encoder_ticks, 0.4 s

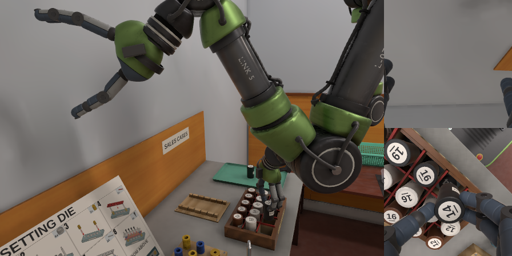R joints -51 -10 96 -39 -91 -83, 325 -23 114, -2 1 -100, -71 70 2, 27, tips 0 -22 145, 12 22 146, -12 22 146. L joints 27 14 137 0 -108 0, 559 469 601, 88 46 -13, -11 -6 -99, 126, tips 0 75 145, 12 -74 147, -12 -74 147. Torso joints 813. Base. Camera 201 748 604, 44 -86 -28, -90 -44 -6
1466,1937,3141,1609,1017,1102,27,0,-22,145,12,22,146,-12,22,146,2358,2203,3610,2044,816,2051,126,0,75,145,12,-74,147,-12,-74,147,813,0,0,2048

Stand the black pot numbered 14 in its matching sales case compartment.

1470,1955,3034,1611,1091,1155,12,0,-15,143,12,16,144,-12,16,144,2358,2203,3611,2044,816,2051,126,0,75,145,12,-74,147,-12,-74,147,813,0,0,2048
